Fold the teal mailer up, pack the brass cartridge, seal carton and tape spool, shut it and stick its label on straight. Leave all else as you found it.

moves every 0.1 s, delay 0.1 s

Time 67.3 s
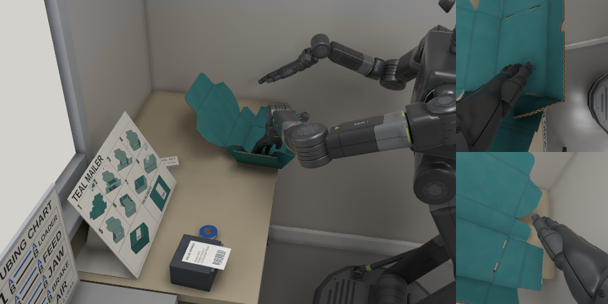C536 R555736674492598484409500542030t555604574i527644597m504654602r483645598l460623585e655715669 L542765597512593465532462413032t555396574i527357596m505341592r483354595l460379588e555689519

Lm497509511r500501502
Rt511492505i499495506m500497503 Li500500501m497510512r500501501
Rt523467521i497484516m500489511r501495505l501499502 Li499500500m497510513r500502502
Rt513438538i496474521m500475518r502487512l503495506 Li499501501m498511514r500501501l500498497
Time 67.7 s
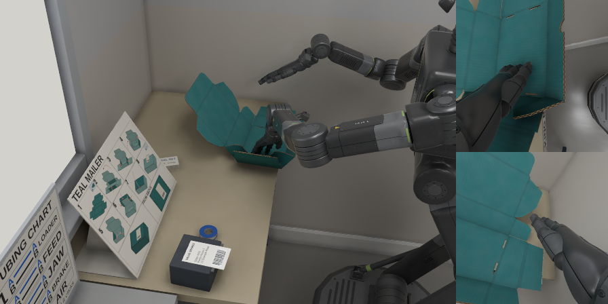C536 R555736674492598484409500542032t562599577i526641601m504652604r483644598l460623585e655715669 L542765597512593464532462413032t555396574i527356597m504342593r482354597l460379588e555689519

Rt478416544i496469519m500463518r504476518l507489512 Li499504504m498511514r500501501
Rt441417528i497479511m500466511r504475515l509488512 Li500500499m498512514
Rt451446510i498489505r502484509l508487510 Li500498497m498512514
Rt469473498r501486505l504492506 Li501497496m498512515
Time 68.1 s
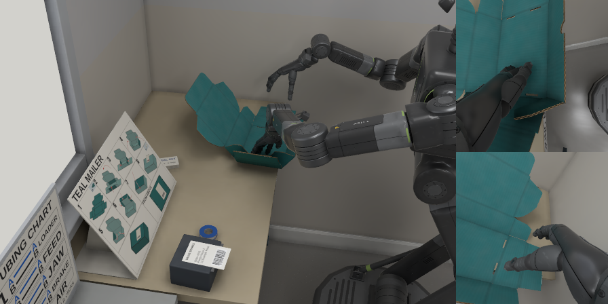C536 R555736674492598484409500542090t535504626i521608623m504610624r487617618l469611597e655715669 L542764598512593465532463413030t555396574i526359600m504343595r482355598l461379588e555689519

Rl501497502 Li501497496m498513515
Rt494496499l501498501 Li501497495m498513515
Li500500498
Lm498513515
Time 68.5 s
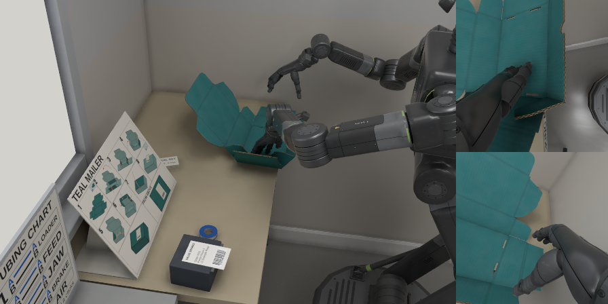C536 R555736674492598484409500542096t516488623i521606624m504607625r487607621l472602603e655715669 L542764598512593465532463413031t555396574i527358599m504342596r482355598l461379588e555689519

Li500500499m498514516
Li500497497m498516517
Lm498518519
Li500496495
Lm498518519
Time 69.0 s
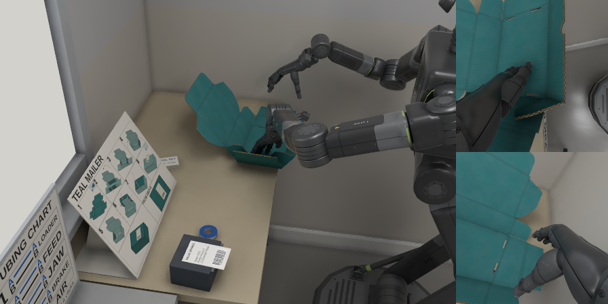C536 R555736674492598484409500542096t515488623i521606624m504607625r487607621l473601604e655715669 L542764598512593466532464413031t555396574i526358599m504343598r482355598l461379588e555689519

L501510492i501498497
hold
L502510492m498519518
L502510492i500497496m498519518
hold
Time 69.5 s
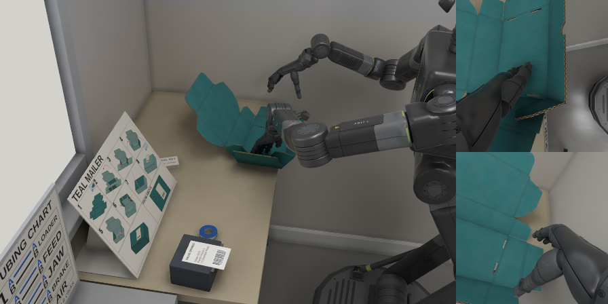C536 R555736674492598484409500542096t515488623i521606624m504607625r487607621l473601604e655715669 L542764598512593466532464412030t555396574i527358599m504345600r482355598l461379588e555689519

L501510492m499518517
Li500498497
Li500498498m499518516
L502510491
Lm499519517
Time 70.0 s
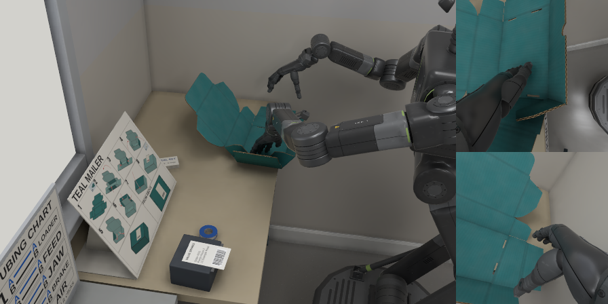C536 R555736674492598484409500542096t515488623i521606624m504607625r487607621l473601604e655715669 L541764598512593466532464413030t555396574i527357597m504345600r482355598l461379588e555689519

Li500498497m499521518
R500499499
R503499500 L504510493 B501500502
R508499503500501500500 L507510495491501496500m499521518 B502500506
R513499505500503500500 L510510498491502496500i500498498l500501500 B504501511
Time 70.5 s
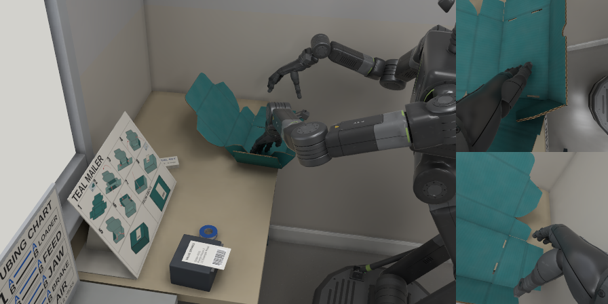C536 R555736674492598484409500541096t515488623i521606624m504607625r487607621l473601604e655715669 L542764599512593465532463413030t555396574i526357598m504346601r482355598l461379588e555689519

R517500507500503500500 L513511501492502497500m500521518 B506501514
R520500508500503499500 L515511502492502497500i501498497l499497497 B507501517
R523499510500504499500 L516510503492503496500 B508500519
R524499510500504500500 L516510504491504496500i500501501m500522519 B508500520
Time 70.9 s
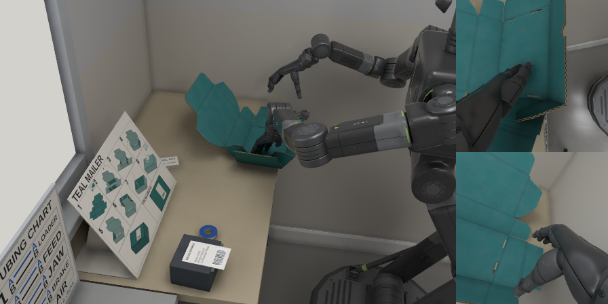C536 R555736674493598484409500542096t515488623i521606624m504607625r487607621l473601604e656714672 L542764599512593466532463413031t555396574i527355595m504346601r482355598l460379588e555689519

R524499510500504500500 L516510504491503497500m500522519l500501500 B508501520
R522500509500504500500 L516511503492503497500l500501500 B507501519
R518499507500503500500 L514511501 B506501516
R514499505500502499500 L511510498491502496500l499496495 B505501512
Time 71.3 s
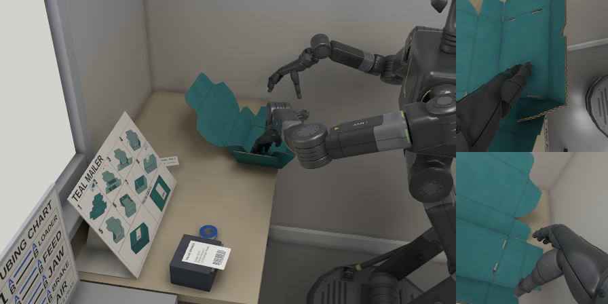C536 R555736674492598484409500542096t515488623i521606624m504607625r487607621l473601604e656712674 L541764599512593466532464413030t555396574i527356597m504346601r482355598l461381590e555690519

R510499503 L508510496 B504500508
R504499501500501500500
Lm499522520l500498497
L502510491l500501501
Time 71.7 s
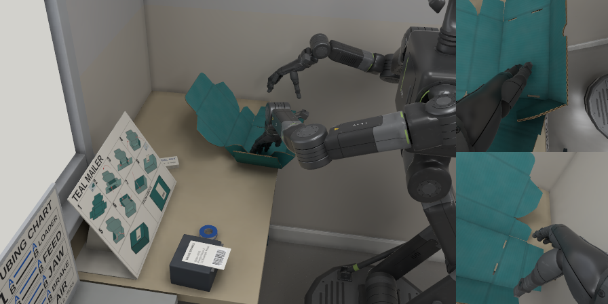C536 R555736674492598484409500542096t515488623i521606624m504607625r487607621l473601604e656711675 L541763599512593465532463413030t555396574i527356597m505346601r482355598l460379588e555690519

L502510491m499522519
Lm500521518l499497496
L501509491
hold
hold
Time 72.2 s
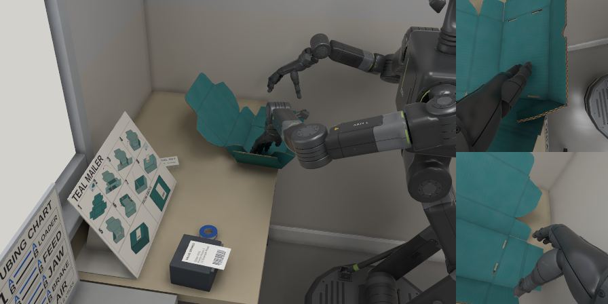C536 R555736674492598484409500542096t515488623i521606624m504607625r487607621l473601604e656712675 L541763599512593465532463413030t555396574i527356597m504347603r482355598l460380588e555690519

Lm500521517l500498497
L502509491
hold
R490502503499500498500t500507501i500491501m500494500r500494500l500495503
R470507511497501493500t500512501i500485501m500488500r500488500l500490505 L502509491m500520517
R454510518495501489500t500515501i500486500m500487500r500487500l500490504
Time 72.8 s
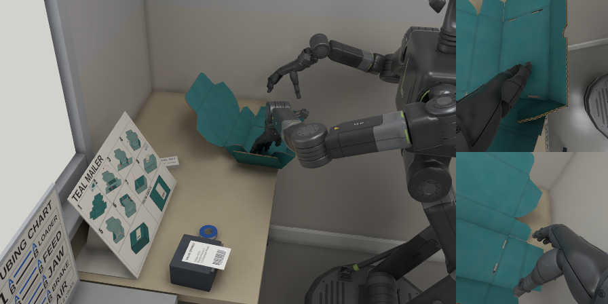C536 R554737674493598483409501542096t515489623i521603625m504605625r488605621l473600605e654711675 L541763599513593465532463413029t555396574i527356597m504348603r482355598l461380588e555690519

R448511521495501488500i500488500m499487501r500487500l500491502
R449511520495502488500i500487500m499487500r500487500l500490501 Lm500519516
R453510518495502489500i500487500m500488500r500487500l500488500 L502509492
R458511515496501490500t499501498i500494500m500488500r500488500l500495500 Lm499518515
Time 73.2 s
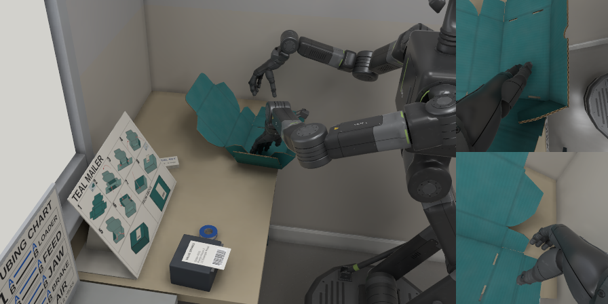C536 R534742682510596475412521543065t516505626i521584625m504587625r488587621l473585609e626708674 L541763599513593465532463413029t555396574i527356597m505348604r482355598l461380588e555690519

R468517510497501492500t499507499i500495500m500495500r500495500l500496500
R478524504498501494500t500512500m500495500r500496500l500498500 L502509492m499517515
R492527497t500512500m500497500
R502527492t501508500i500495500m500496500 Lm499516514
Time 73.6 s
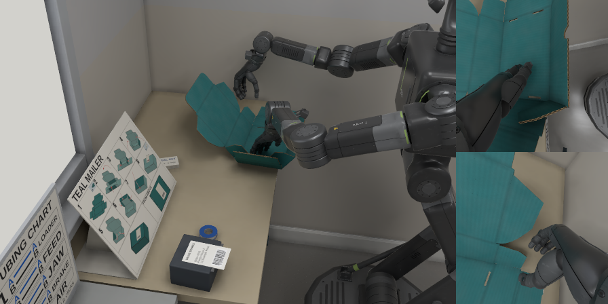C536 R520749687523592469416535542050t515511624i521575625m504577625r488577621l472578609e604700667 L541763599513593465532463413029t555396574i527356597m505348604r482355598l461380588e555690519

R507527490t500501500i501500500m500499500 L502509493
R506524491500500500500t500502500i501500500 Lm499515514
R504514494i500502500 Lm499515513
L502509492m499514513
